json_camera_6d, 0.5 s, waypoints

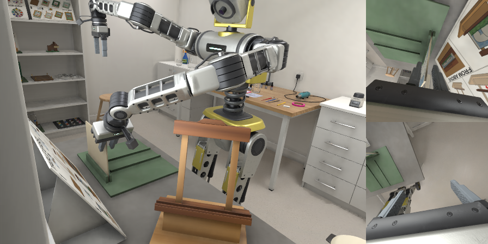R -394 -333 1203, -5 93 35, -54 -32 77, 110. L -249 78 818, -40 58 70, -78 18 -60, 26. Base. Camera 525, 5 -93 -35
{"right": {"position": [-0.394, -0.333, 1.203], "rotation": [-0.837, 0.150, -0.526, -0.545, -0.325, 0.773], "gripper": 0.110}, "left": {"position": [-0.249, 0.078, 0.818], "rotation": [0.475, 0.791, -0.385, -0.782, 0.180, -0.597], "gripper": 0.026}, "base": [0.000, 0.000, 0.000]}

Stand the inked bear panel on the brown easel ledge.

{"right": {"position": [-0.394, -0.333, 1.203], "rotation": [-0.837, 0.150, -0.527, -0.545, -0.325, 0.773], "gripper": 0.110}, "left": {"position": [-0.249, 0.079, 0.817], "rotation": [0.476, 0.791, -0.385, -0.782, 0.180, -0.597], "gripper": 0.000}, "base": [0.000, 0.000, 0.000]}
